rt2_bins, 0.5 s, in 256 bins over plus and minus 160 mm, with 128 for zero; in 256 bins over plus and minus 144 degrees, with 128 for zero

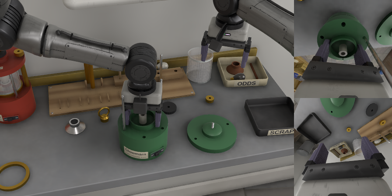R 241 -240 190, 0 0 -100, 48 88 0, 94. L 162 0 89, 0 -1 -100, -32 -95 1, 69. Base. Camera -558 140 786, 74 -16 -65, -21 -98 0

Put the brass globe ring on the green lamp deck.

0 128 128 128 128 128 128 0 128 128 133 128 128 128 28 128 128 128
